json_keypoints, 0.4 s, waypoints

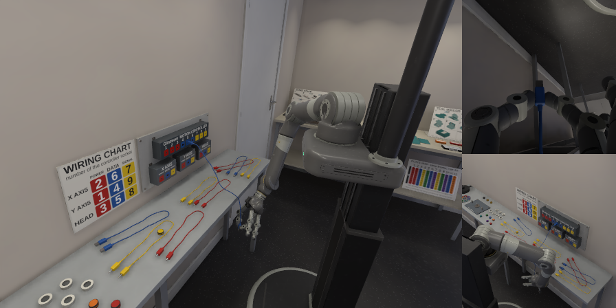R 396 -131 641, 43 51 -74, -69 72 9, 8, tips 0 -16 175, 30 98 175, 0 15 177, -30 106 171. Base. Camera 250 907 1523, 19 -89 -41, -97 -23 6
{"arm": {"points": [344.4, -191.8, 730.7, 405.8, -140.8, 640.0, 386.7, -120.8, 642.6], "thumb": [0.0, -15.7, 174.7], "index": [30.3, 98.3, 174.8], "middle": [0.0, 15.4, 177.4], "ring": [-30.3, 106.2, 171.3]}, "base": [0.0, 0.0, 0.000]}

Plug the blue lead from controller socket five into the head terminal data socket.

{"arm": {"points": [294.1, -213.4, 780.4, 352.9, -159.6, 690.1, 339.2, -145.1, 692.0], "thumb": [0.0, 12.3, 160.0], "index": [30.3, 94.6, 176.1], "middle": [0.0, -28.6, 149.4], "ring": [-30.3, 100.9, 174.3]}}
